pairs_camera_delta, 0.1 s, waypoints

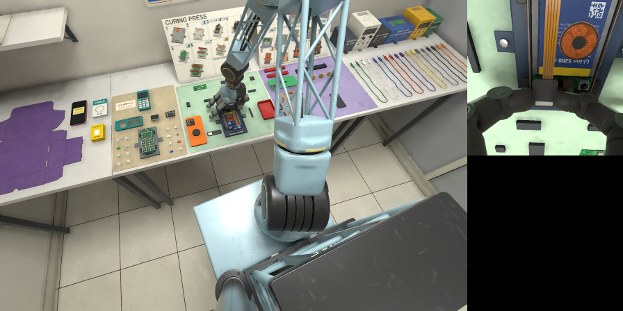R -8 -247 1029, -5 30 95, -96 24 -12, 19, tips 0 -24 158, 30 112 167, 0 19 159, -30 112 167. Base. Camera 831, 0 -46 -89

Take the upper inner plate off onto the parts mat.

position x=+0 y=-2 z=-4 rotation rx=+0.1 ry=+0.0 rz=-0.3 grip=-5 thumb thumb_x=+0 thumb_y=+2 thumb_z=-1 index index_x=+0 index_y=-5 index_z=+3 middle middle_x=+0 middle_y=-3 middle_z=-1 ring ring_x=+0 ring_y=+0 ring_z=+1 | base forward=+0 left=+0 turn_left=+0.0
